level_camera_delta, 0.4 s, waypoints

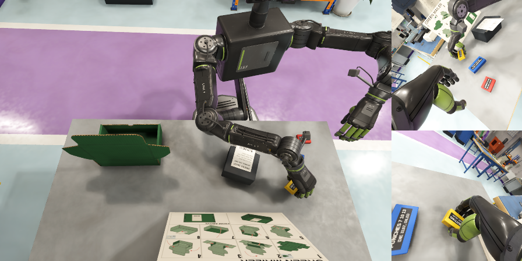R 396 816 204, 2 100 0, 74 -2 -67, 34, tips 17 21 124, 20 71 125, 4 70 125, -12 69 122, -28 67 109. L 560 706 385, 0 100 0, 53 0 85, 51, tips 15 -14 124, 21 -80 125, 4 -80 125, -13 -80 121, -28 -83 109. Base. Camera 1657, 1 89 46, 100 -2 0

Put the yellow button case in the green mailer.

R500473501500500500486t498521495i500487497m500493498r500495499l500499500 L500500500500500500501t500500500i500500500m500500500r500500500l500500500 B500500500
